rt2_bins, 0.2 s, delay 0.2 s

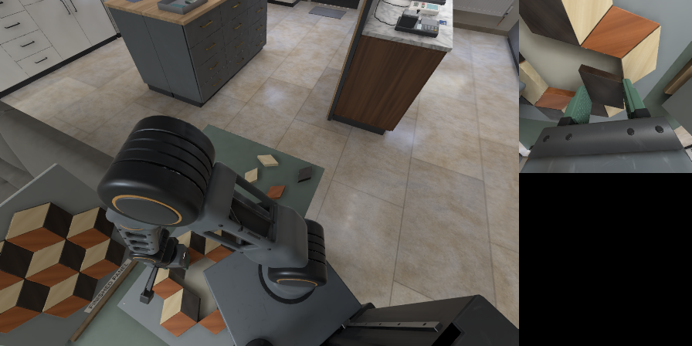R 264 259 911, 1 -1 -100, 55 83 0, 51. Base. Camera 0 128 1600, 48 -31 -82, -54 -84 0

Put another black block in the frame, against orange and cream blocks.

0 127 129 127 128 128 130 125 128 128 128
